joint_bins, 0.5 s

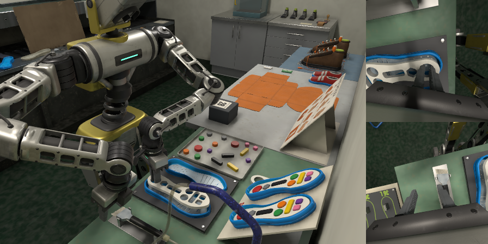R joints 91 66 -112 112 -86 83 -140, 326 -306 926, -29 -3 -96, -8 100 0, 50. L joints 63 -1 -99 96 62 -85 172, 283 -89 853, 1 0 -100, -95 31 -1, 12. Torso joints 478. Base. Camera 806 -603 1512, -53 68 -51, 79 61 -1

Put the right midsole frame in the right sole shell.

128 128 128 128 128 128 128 116 119 125 122 116 120 136 124 40 128 128 128 128
